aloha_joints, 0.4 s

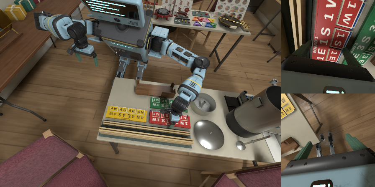R joints 151 38 -88 117 -63 97 -99, 409 -140 242, 0 0 -100, 0 -100 0, 110. L joints 130 71 -104 91 92 -81 -59, 517 482 26, 1 0 -100, -98 -20 -1, 102. Torso joints 290. Base. Camera 923 343 833, -55 -12 -83, -30 95 6
[2.271, 1.234, -1.820, 1.587, 1.600, -1.410, -1.028, 0.93, 2.630, 0.670, -1.528, 2.041, -1.099, 1.693, -1.734, 1.00, 0.290, 0.000, 0.000, 0.000]

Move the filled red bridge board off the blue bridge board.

[2.270, 1.233, -1.819, 1.583, 1.608, -1.413, -1.032, 0.82, 2.630, 0.670, -1.528, 2.041, -1.099, 1.693, -1.734, 1.00, 0.290, 0.000, 0.000, 0.000]
